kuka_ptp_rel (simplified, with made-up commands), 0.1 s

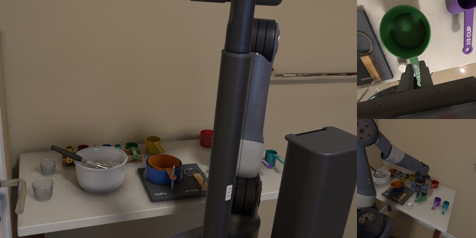R joints 42 14 107 0 59 -32, 303 -223 936, 0 0 -100, -17 -99 0, 15. Torso joints 445. Base. Camera -577 593 1491, 79 -51 -35, -52 -85 7

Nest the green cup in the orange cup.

PTP_REL {A1 -4.45, A2 -2.30, A3 1.01, A4 -0.23, A5 1.24, A6 5.40}
GRIP(8.2)
